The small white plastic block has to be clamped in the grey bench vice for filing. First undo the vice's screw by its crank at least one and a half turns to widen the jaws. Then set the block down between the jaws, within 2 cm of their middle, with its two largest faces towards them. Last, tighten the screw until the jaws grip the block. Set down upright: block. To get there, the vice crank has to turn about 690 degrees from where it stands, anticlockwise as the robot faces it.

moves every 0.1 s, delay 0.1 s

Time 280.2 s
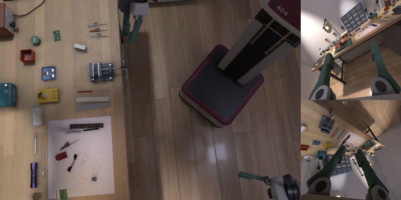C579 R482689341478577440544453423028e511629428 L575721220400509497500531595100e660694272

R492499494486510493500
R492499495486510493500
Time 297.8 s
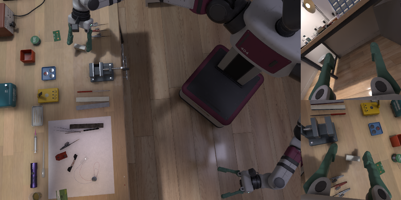C579 R426750364479577440406501534071e498715405 L575791220400509497500531595100e660764272

R496504511498496502500
R498502507499498501500
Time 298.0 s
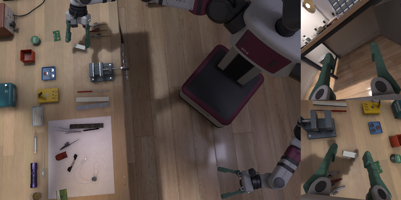C579 R424751366481576438404500529071e497715403 L574791220400509497500531595100e660764272

hold
hold
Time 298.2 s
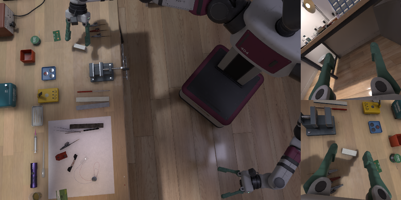C579 R424751368482575436404500528071e496714402 L575791220400509497500531595100e660764272

R499507499
R499513498
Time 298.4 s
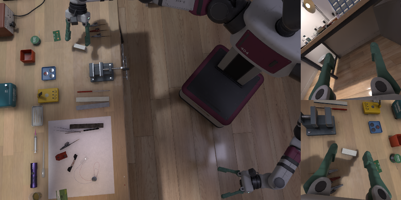C579 R424752367482575437404500528071e496715402 L575791220400509497500531595100e660764272

R498517497
R498518495
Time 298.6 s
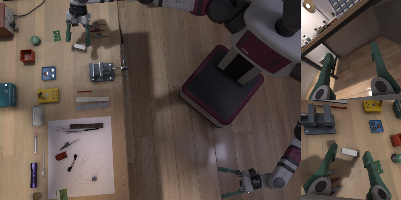C579 R424755367482575437404500528071e496716400 L575791220400509497500531595100e660764272

R498514494
R498509495
